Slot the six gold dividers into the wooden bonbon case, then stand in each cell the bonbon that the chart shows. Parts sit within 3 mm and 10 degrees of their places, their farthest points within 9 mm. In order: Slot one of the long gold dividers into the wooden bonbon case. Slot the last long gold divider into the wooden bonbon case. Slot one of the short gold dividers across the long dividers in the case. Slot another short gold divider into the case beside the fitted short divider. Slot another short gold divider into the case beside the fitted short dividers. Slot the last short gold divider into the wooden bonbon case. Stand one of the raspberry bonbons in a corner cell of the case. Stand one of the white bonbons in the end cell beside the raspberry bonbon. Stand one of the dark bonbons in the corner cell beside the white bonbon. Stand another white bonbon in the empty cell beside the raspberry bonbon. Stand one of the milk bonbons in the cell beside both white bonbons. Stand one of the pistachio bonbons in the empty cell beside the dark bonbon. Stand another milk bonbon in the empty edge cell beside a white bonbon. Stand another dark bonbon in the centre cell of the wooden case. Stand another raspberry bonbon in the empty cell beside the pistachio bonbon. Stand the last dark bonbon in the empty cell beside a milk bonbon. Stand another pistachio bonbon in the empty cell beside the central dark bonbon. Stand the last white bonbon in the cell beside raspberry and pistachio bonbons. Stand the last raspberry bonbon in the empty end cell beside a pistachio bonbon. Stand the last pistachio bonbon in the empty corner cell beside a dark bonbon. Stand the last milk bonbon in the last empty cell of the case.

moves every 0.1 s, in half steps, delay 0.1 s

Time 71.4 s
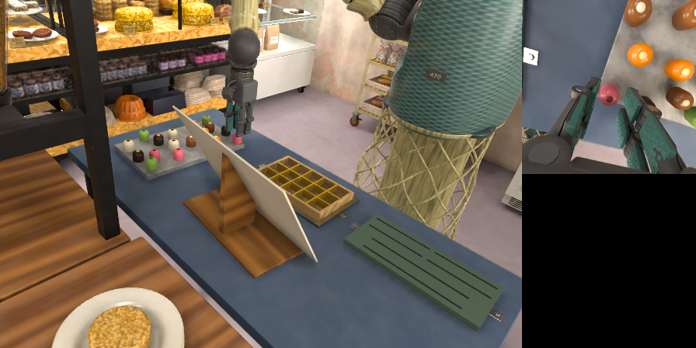C533 R494632511499600500428500570033e495507611

R502516500
R500510498
hold
hold
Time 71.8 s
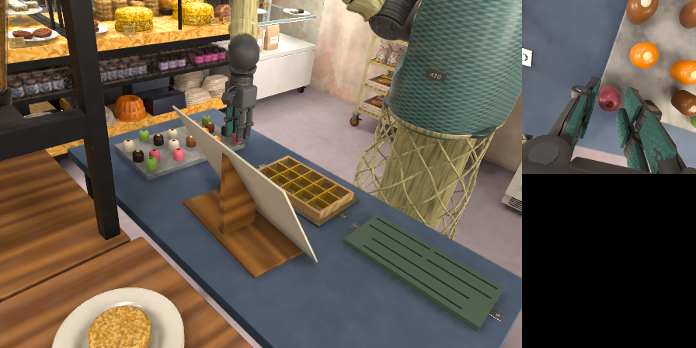C533 R494636512500600500428500570033e495508610

R502498500
hold
hold
R500500500500500500490
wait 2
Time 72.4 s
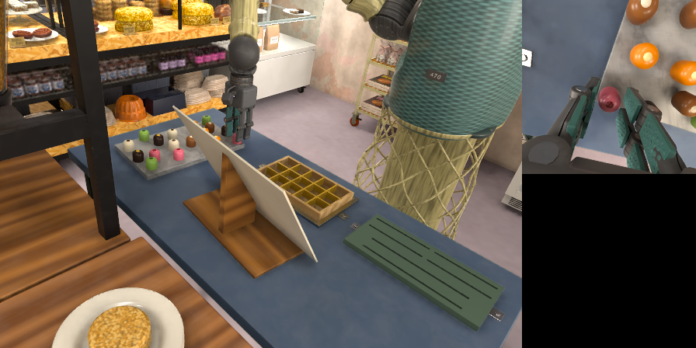C533 R494636512500600499428500570033e495508610

hold
hold
R502498498500500500496
hold
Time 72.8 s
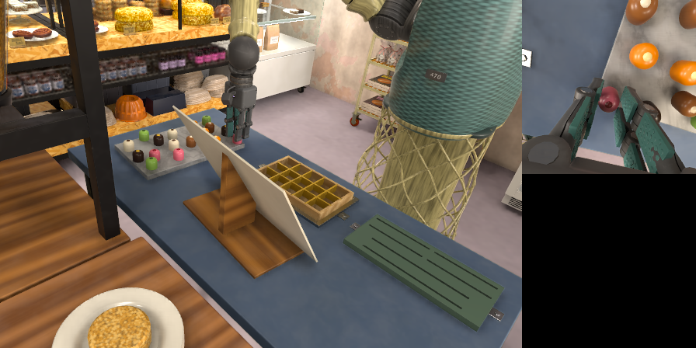C533 R494636512500600499428500570026e495508610

hold
hold
R500486500e501500510
R502470500e504494517
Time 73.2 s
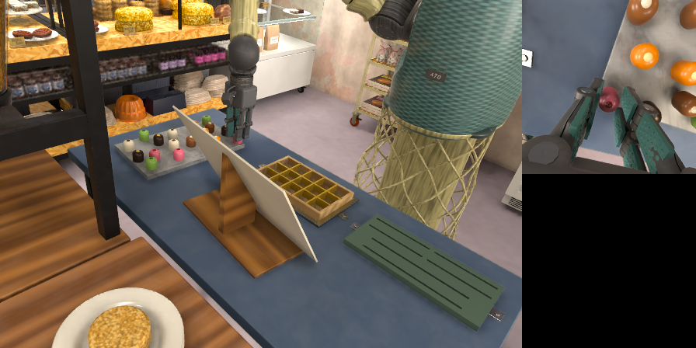C533 R494635511500600499428500570025e495508610

R504452499e508486519
R511444493e510478513
R536454472e510472481
R561474449e509472441
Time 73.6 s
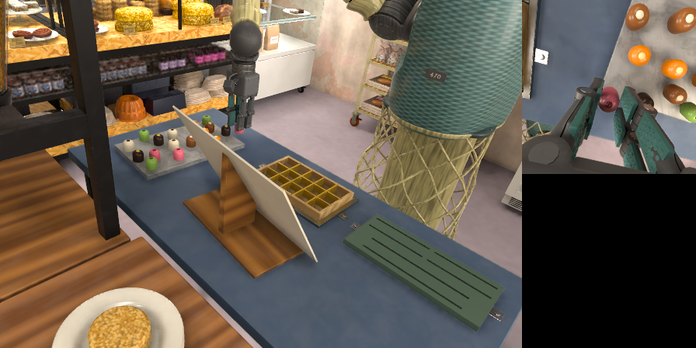C533 R496625510500600499428500570025e496506613

R577490433e510470417
R583498430e513474407
R583500432e515478409
R585502432e517482407
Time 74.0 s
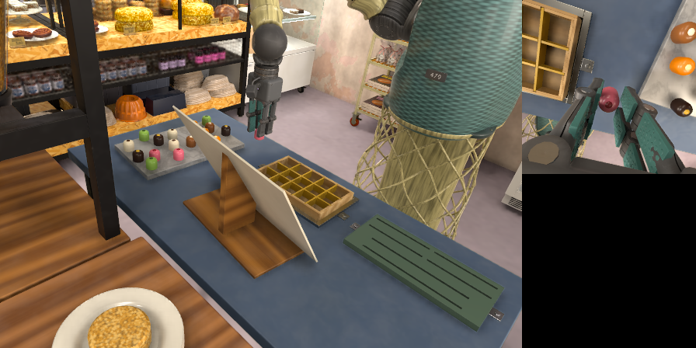C533 R512623496499600500428499570025e499499597

R583502430e519484408
R583502430e521488408
R583500430e528490405
R583500432e531490409
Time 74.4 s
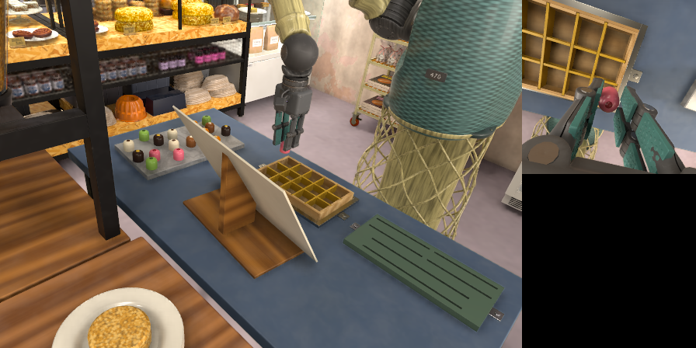C533 R530624481499600500428499570025e503495577

R583500430e533494409
R583500430e535496412
R581500429e539498412
R581504433e541502414
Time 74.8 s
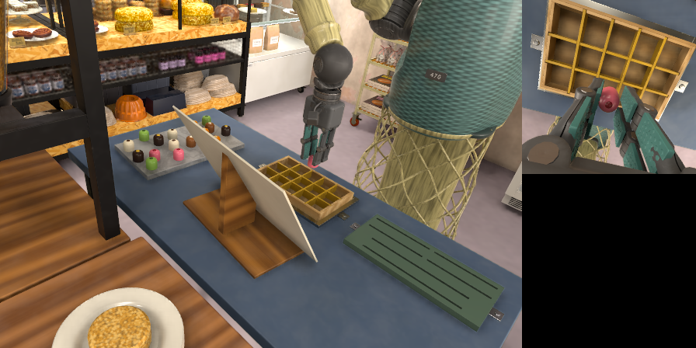C533 R547624466499600500428500570025e511493557

R572514440e536508422
R558524451e531516431
R534532472
R511530491
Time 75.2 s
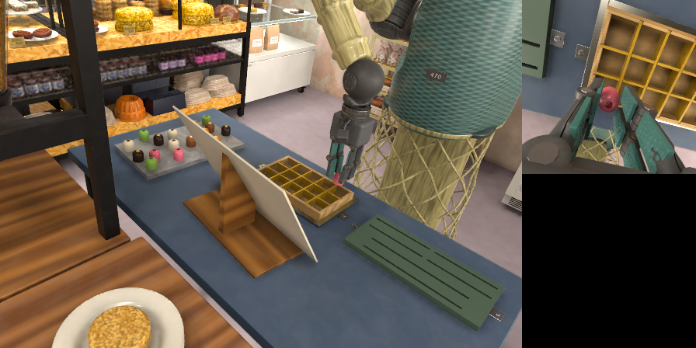C533 R561628454499600500428500570025e519494539

R500518502
hold
hold
hold
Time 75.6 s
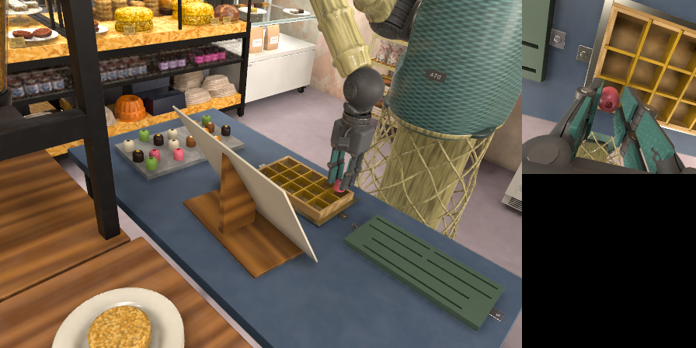C533 R562631454500600499428500570025e520496536

R500500500
hold
R500500502
R500500502
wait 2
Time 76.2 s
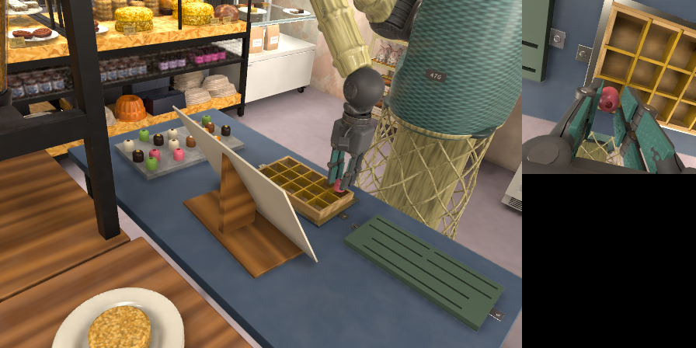C533 R561631454500600499428500570025e520496536

R500508500
R500518500
R500524498
R500524498e495518489
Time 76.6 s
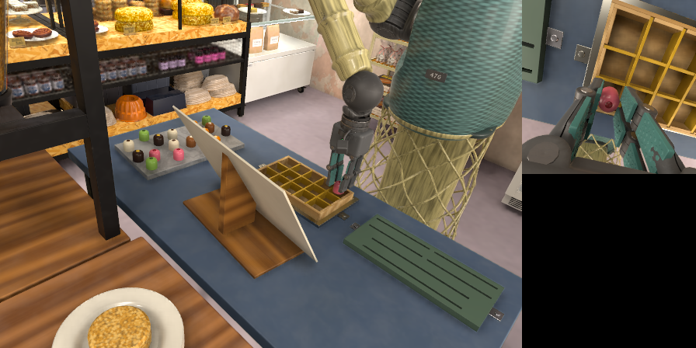C533 R561634454500600499428500570025e520497535

R500520500
R500512500
R500504500
hold
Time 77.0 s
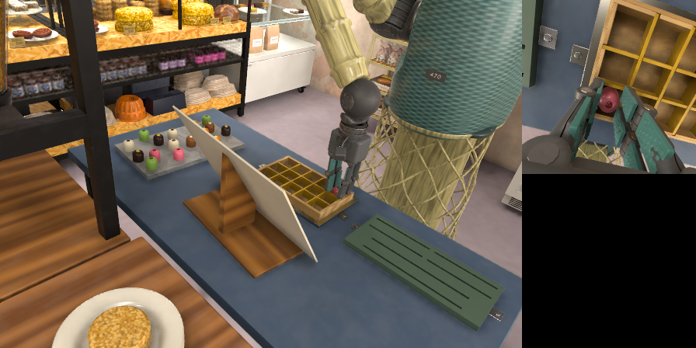C533 R561637454500600499428500570025e519500534

hold
R502502500500500500510
R502502500500500500503
hold
R500502500
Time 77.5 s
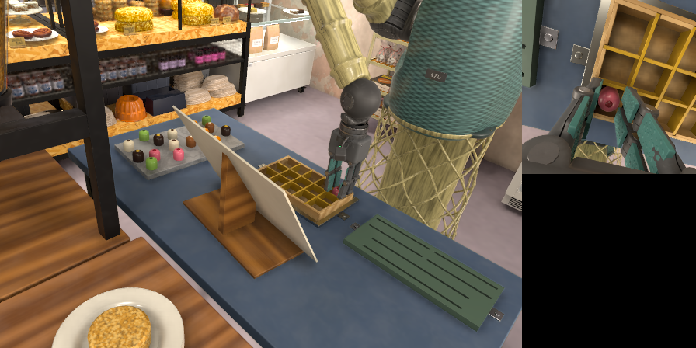C533 R561637454500600499428500570029e520500533

hold
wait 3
R500488500
R498470502
R483450508
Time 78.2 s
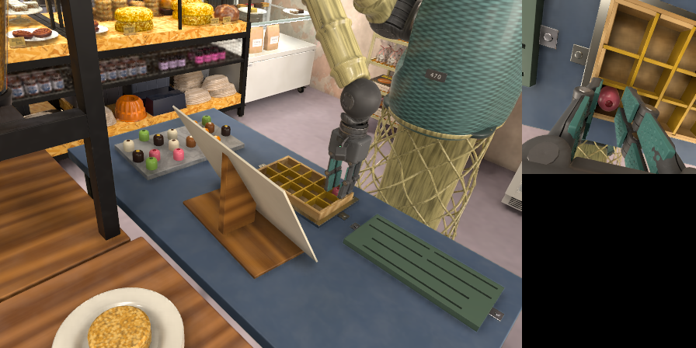C533 R561637454500600499428500570028e520499534

R463444520e479478556
R433462534e463492570
R412488544e456504575
R402500546e456512575
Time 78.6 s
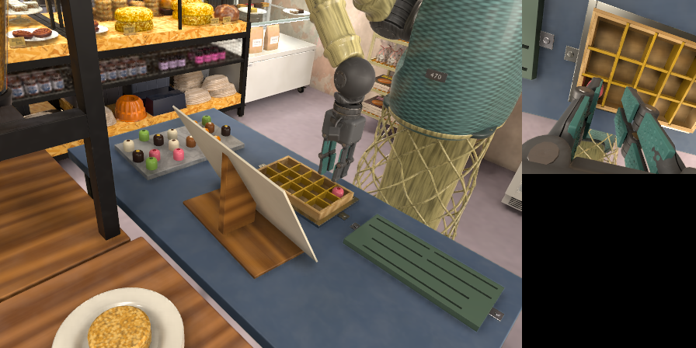C533 R554627458499600499428500570028e515495545

R402500544e459514574
R400498542e463514572
R398500540e465516570
R399502538e468522567
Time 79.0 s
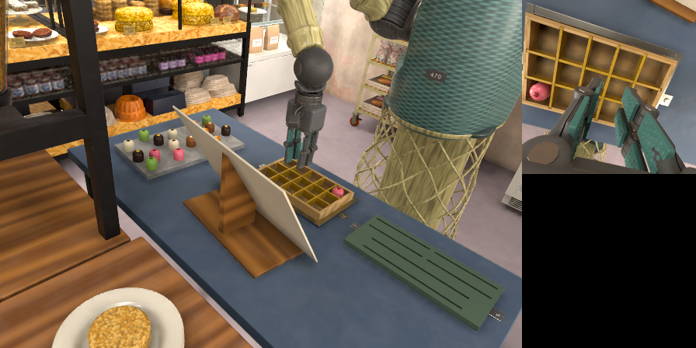C533 R532626468500600499428501570028e506498561

R399500536e472520563
R399498534e477520558
R398498530e478522552
R398500528e480524546
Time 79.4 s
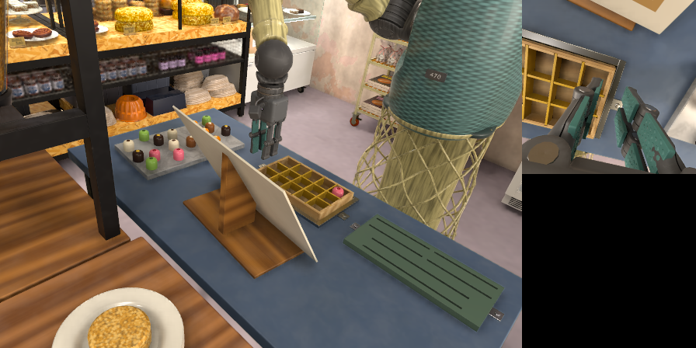C533 R510627476500600499428501570028e500503576

R396500525e483524540
R395500521e484526534
R395498519e485526526
R395500517e487526521
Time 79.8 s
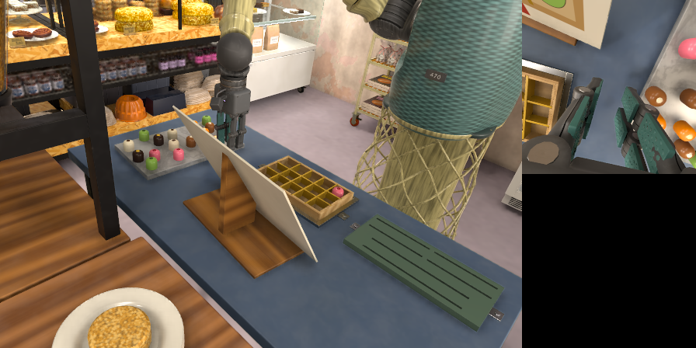C533 R487627482500600499428500570028e495508585

R395498515e488526515
R396498511e489526507
R394500509e490528499
R392500507e491530491
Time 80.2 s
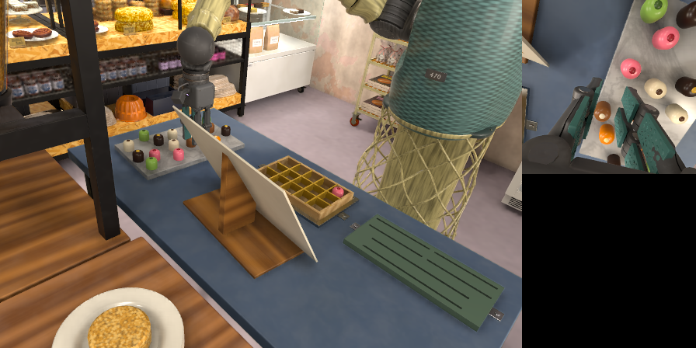C533 R464627485500600500428500570028e493514589

R393500505e492530485
R393498501e493532477
R398500497e494536469
R402504498
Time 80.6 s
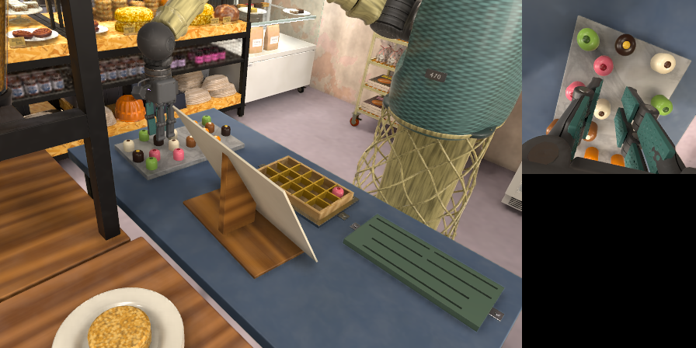C533 R441627487500600500428500570028e491522585

R412506497
R440514497
R472520497
R492514497
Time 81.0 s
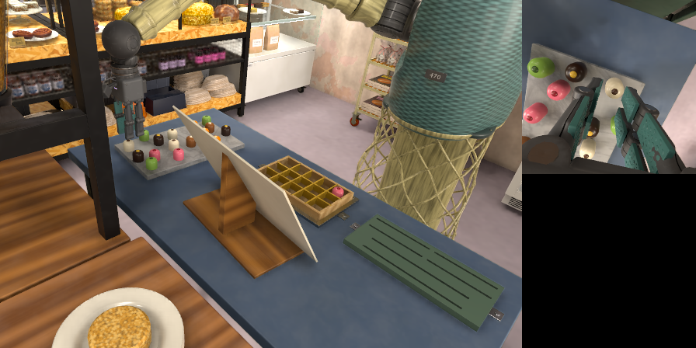C533 R422629487500600500428500570028e490529577

R500504498
hold
hold
hold
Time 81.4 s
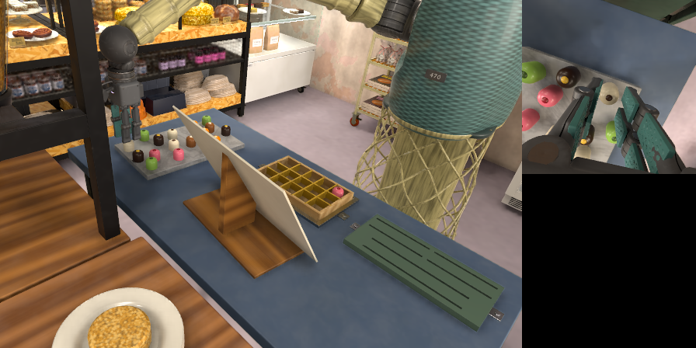C533 R421631487500600500428500570028e490531576

hold
R504498499
R504496497
hold
hold
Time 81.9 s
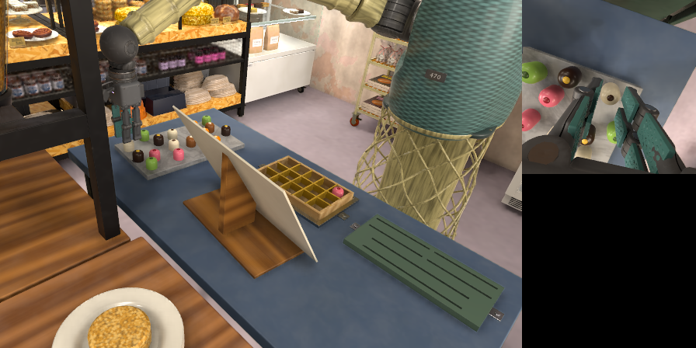C533 R421630486499600500428500570028e490531576

hold
R500506502498500500504
R500512502
R500516502500500500500
R500514500
